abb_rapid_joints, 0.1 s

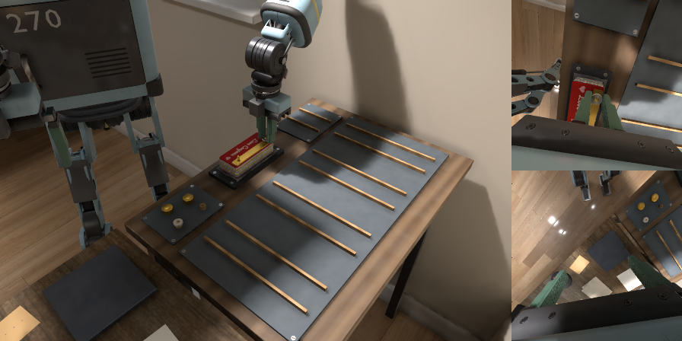R joints 98 27 -82 107 -94 96 -101, 425 -80 255, 0 0 -100, 0 100 0, 110. L joints 23 89 -54 135 54 -61 -5, 218 387 62, 0 1 -100, 87 50 0, 19. Torso joints 487. Base. Camera 976 110 627, -73 24 -64, 32 95 -2
T_ROB_R: MoveAbsJ [98.1,26.7,-82.2,106.6,-94.4,96.3,-100.7], vmax, fine, tool0;
T_ROB_R: g_MoveTo 110.0;
T_ROB_L: MoveAbsJ [23.4,89.3,-53.9,134.9,53.9,-60.7,-5.0], vmax, fine, tool0;
T_ROB_L: g_MoveTo 19.1;
Set_torso [487.3];
Set_base [0.0,0.0,0.0];

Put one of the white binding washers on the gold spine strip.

T_ROB_L: MoveAbsJ [23.6,88.6,-53.7,135.0,53.9,-61.4,-4.9], vmax, fine, tool0;
T_ROB_L: g_MoveTo 13.1;
Set_base [0.0,0.1,0.0];
